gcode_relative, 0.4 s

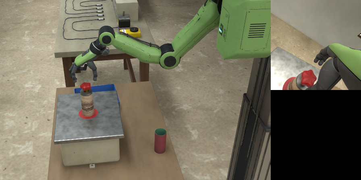R 659 -171 380, 0 0 -100, 100 -5 0, 70, tips 15 4 124, 24 89 125, 6 90 125, -10 40 67. Base. Camera 558 1152 1170, -8 -83 -55, -100 9 0

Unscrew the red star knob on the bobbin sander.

M100 (base) -0.6 0.0 -0.1
